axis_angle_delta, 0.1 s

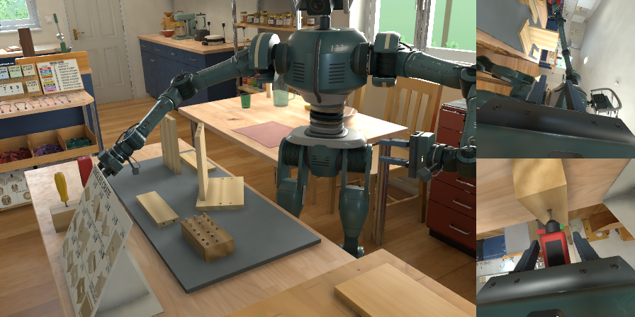R 541 -684 136, 62 -53 -57, 65 76 -1, 66. L 449 254 309, -31 -95 -6, -4 -5 100, 36. Base. Camera 1597 329 737, -85 -37 -37, -38 92 -5

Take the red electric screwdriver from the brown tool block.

right position: 0.0 -0.1 0.0; gripper: 2.7
left position: 0.0 0.0 0.0
base: 0.0 0.0 0.0
